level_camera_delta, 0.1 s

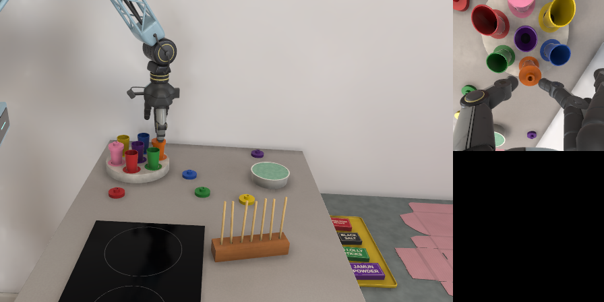R -189 553 1286, -1 100 3, -26 -4 96, 37, tips 0 -31 176, 30 116 164, 0 29 178, -30 116 164. Camera 687, 3 43 90, 100 -7 0

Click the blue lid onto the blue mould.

R524495488501500500502t500499500i500507495m500501500r500507494
